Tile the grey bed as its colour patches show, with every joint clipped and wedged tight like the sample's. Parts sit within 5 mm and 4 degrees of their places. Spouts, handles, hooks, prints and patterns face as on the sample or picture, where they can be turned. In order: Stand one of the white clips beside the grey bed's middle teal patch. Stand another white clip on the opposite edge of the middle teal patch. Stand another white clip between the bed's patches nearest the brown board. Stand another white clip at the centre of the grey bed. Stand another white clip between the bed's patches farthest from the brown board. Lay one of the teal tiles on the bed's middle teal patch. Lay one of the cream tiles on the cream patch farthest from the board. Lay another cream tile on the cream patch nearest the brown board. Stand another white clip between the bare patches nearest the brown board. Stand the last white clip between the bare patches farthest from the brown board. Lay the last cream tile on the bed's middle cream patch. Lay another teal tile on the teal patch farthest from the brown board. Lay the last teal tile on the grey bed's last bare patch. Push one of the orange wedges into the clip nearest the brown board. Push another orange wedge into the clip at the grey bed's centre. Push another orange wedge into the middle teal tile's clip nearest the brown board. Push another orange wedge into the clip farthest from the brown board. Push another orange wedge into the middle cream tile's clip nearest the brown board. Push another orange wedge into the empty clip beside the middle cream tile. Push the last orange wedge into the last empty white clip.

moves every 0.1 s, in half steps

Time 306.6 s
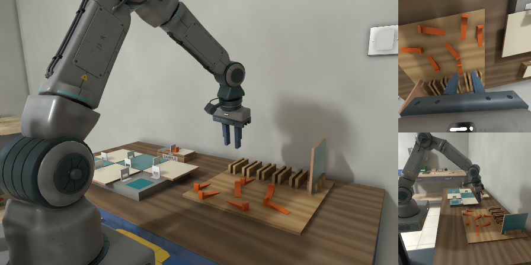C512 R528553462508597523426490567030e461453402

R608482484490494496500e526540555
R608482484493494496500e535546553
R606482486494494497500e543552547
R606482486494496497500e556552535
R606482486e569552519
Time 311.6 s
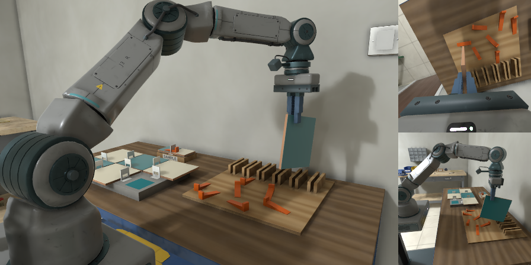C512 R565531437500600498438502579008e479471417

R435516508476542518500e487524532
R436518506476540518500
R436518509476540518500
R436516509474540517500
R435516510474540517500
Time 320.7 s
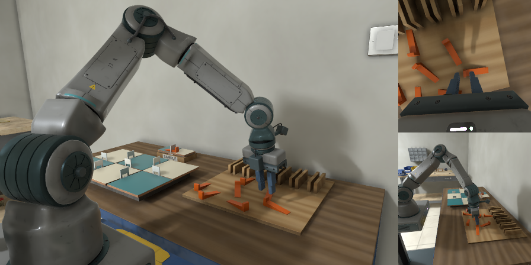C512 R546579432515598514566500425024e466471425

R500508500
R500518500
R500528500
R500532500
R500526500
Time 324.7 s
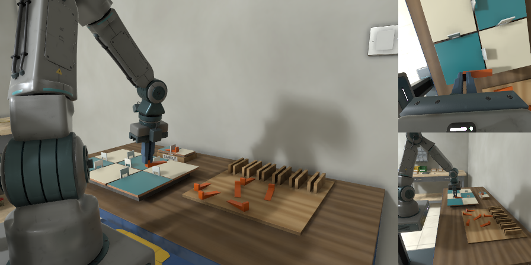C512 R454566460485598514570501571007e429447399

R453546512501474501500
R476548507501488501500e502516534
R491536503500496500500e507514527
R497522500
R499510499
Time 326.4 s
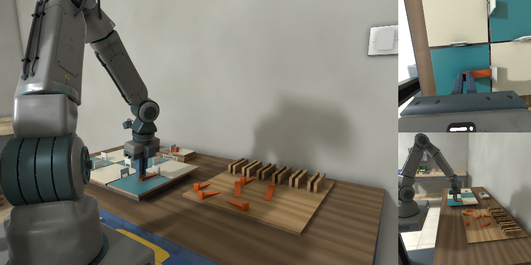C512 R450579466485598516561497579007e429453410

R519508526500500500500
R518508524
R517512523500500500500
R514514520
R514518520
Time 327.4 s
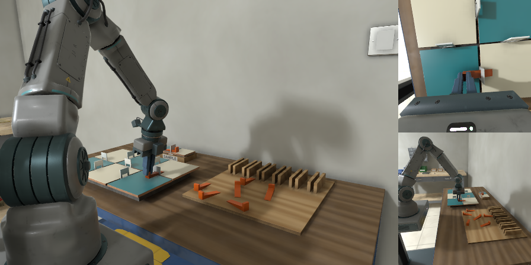C512 R454579472482598512560501580007e431458417

hold
hold
R518522524
hold
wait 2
R518522524
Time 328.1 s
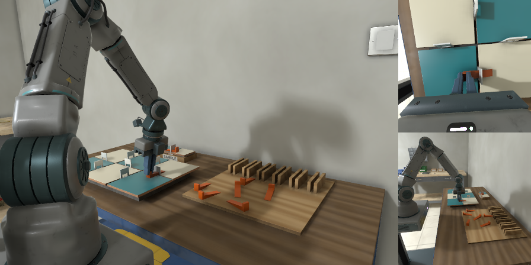C512 R455579472482598512560501580007e431458417

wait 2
R521524527
R524524533
R526526536
R528526537
R526526536509502494500
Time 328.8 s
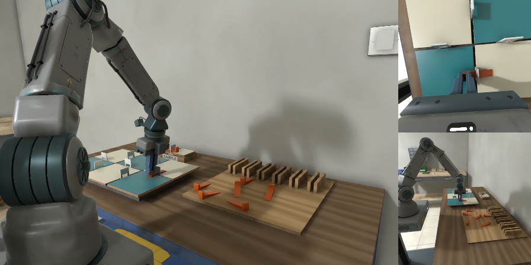C512 R456579474482598512560501580008e431459419

R526528536
hold
hold
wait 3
R517526523
R514526517504502496500
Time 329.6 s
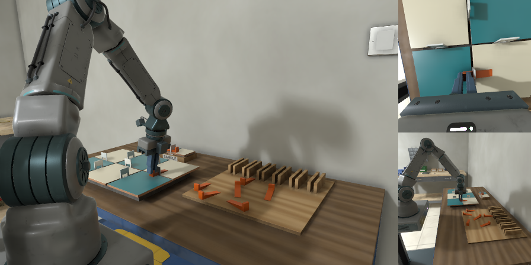C512 R457579475482598513560500580007e432460419

R508524511
R504504507500500500500
hold
hold
hold
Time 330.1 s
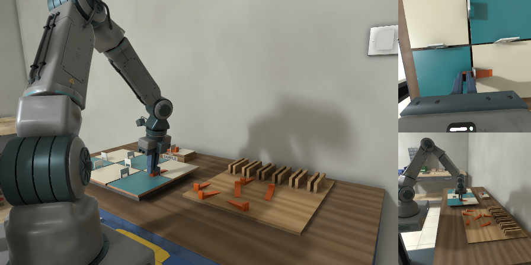C512 R457579475482598512560501580008e432459419

R504506507
hold
R503504506500500500500
R501504504
R501504504499500501500
R500504503
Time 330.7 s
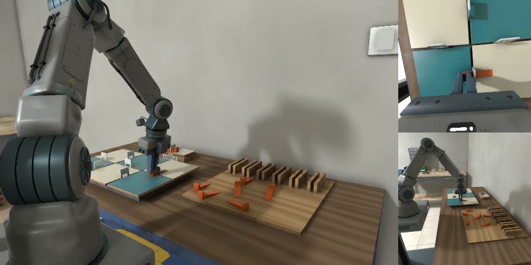C512 R457579475482598512560501580008e431459419

hold
hold
R501504501
hold
hold
R500500500500500500500
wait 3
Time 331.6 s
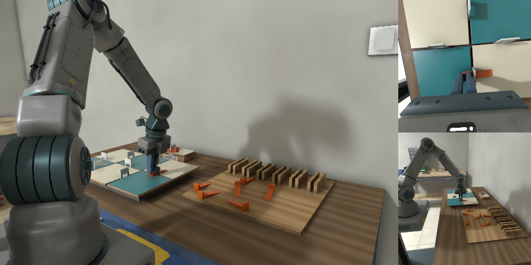C512 R457579475482598512560501580007e431459418

R501500501500500500510
R501500501500500500507
R500502500
hold
R499498499
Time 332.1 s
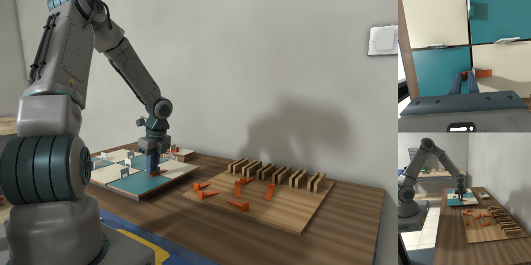C512 R457579476482598512560501580014e431459419

R500490500499500501500
R501476499
R507452493500502500500
R520440483500504500510
R547458465500510500500
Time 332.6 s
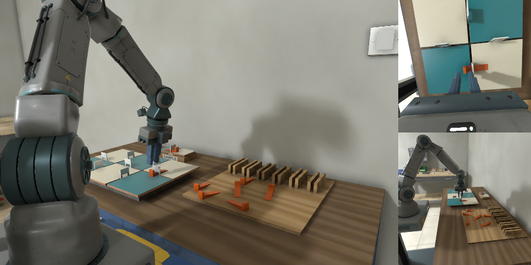C512 R460569473482598512562501579024e431455413

R574486450500514500500
R588508439500516500500
R591518436501516499500
R591524436501516499500
R590526437501516499500
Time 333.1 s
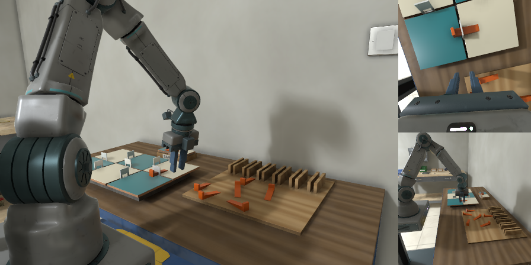C512 R483572457485598516573500569024e441453410

R583526442500516500500
R574526447499514499500
R560526458500510497500
R544526471501508499500
R526522483
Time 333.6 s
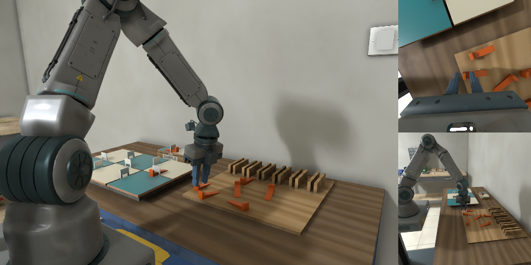C512 R499579446487598518579500561024e452456413

R511516492
R504508496
hold
R500500500
hold
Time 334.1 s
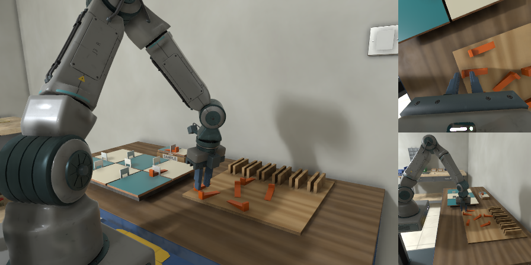C512 R500581445487598518579499561024e454457414

hold
hold
R499506499499500499500
R497512497
R496520499497500500500
R497524497
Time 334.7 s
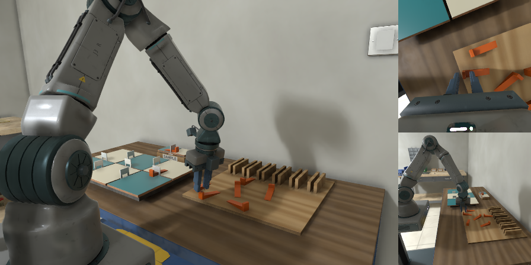C512 R499583445488598516579500561024e454459415

R499522499
R499514499
hold
hold
R500500500500500500476
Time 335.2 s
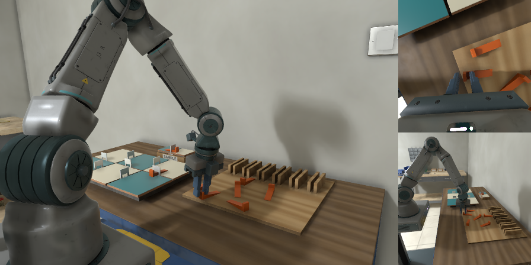C512 R499586445487598516579500561024e455460417

hold
hold
hold
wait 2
R501490501
R500476500
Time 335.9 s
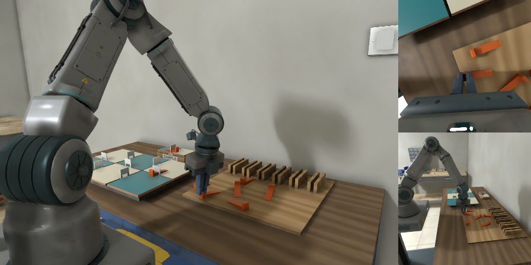C512 R499585445487598516579500561007e455460416

R494452503
R483434508
R457438522500496500500
R429454536500494500500
R410472546500492500500
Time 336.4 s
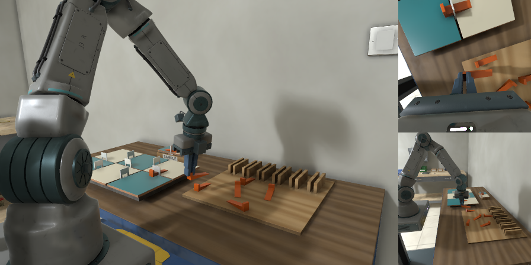C512 R491572449487598516578500563007e444452408

R405482548500492500500
R402488548501490501500
R399488551501490501500
R400490550501490501500
R402490551500492500500e465498495
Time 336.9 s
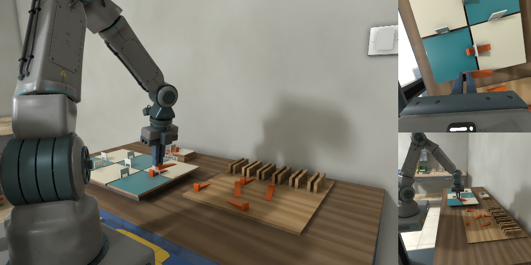C512 R462568463486598515572500570007e432450405

R402490551500492500500e466502497
R402490551501490501500
R400490550501490501500
R400490550501492501500
R402492548500492500500
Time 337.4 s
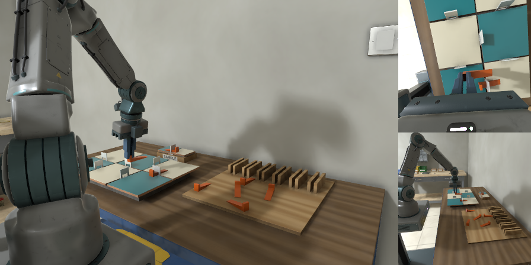C512 R438566476484598514567500575007e421452405

R406498547500490500500
R417516541501492501500
R432534536501494501500
R454546525501496501500
R476548512
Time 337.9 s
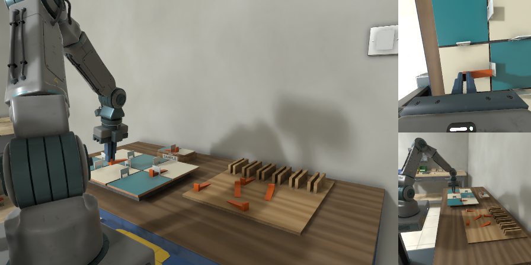C512 R417573486483598513561500579007e412458412

R491538503
R499524501
R500510500
hold
hold
